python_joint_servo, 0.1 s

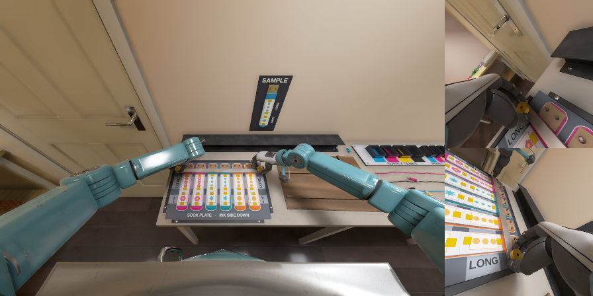R joints 42 43 -63 90 59 -39 -7, 481 -175 36, 3 3 -100, 69 72 4, 21, tips 15 30 125, 24 64 126, 6 67 126. L joints 53 19 -76 76 24 -107 129, 484 210 38, 1 5 -100, -24 -97 -5, 23, tips 15 -26 125, 24 -64 125, 6 -64 125. Torso joints 426. Base. Head 0 50. Camera 111 0 628, 64 0 -77, 0 -100 0
right.servo_j([0.724, 0.754, -1.106, 1.571, 1.022, -0.686, -0.115])
right.gripper.move(0.021)
right.move_thumb(0.015, 0.030, 0.125)
right.move_index(0.024, 0.064, 0.126)
right.move_middle(0.006, 0.067, 0.126)
left.servo_j([0.923, 0.331, -1.328, 1.319, 0.412, -1.863, 2.256])
left.gripper.move(0.023)
left.move_thumb(0.015, -0.026, 0.125)
left.move_index(0.024, -0.064, 0.125)
left.move_middle(0.006, -0.064, 0.125)
torso.move(0.426)
base.move(0.000, 0.000, 0.000)
head.move(0.001, 0.872)

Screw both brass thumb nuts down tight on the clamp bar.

right.servo_j([0.715, 0.754, -1.100, 1.576, 0.990, -0.673, -0.073])
right.gripper.move(0.004)
right.move_thumb(0.016, 0.042, 0.121)
right.move_index(0.023, 0.059, 0.124)
right.move_middle(0.006, 0.061, 0.123)
left.servo_j([0.930, 0.344, -1.355, 1.342, 0.420, -1.848, 2.250])
left.gripper.move(0.007)
left.move_thumb(0.016, -0.034, 0.123)
left.move_index(0.024, -0.063, 0.124)
left.move_middle(0.006, -0.064, 0.124)
head.move(0.000, 0.871)
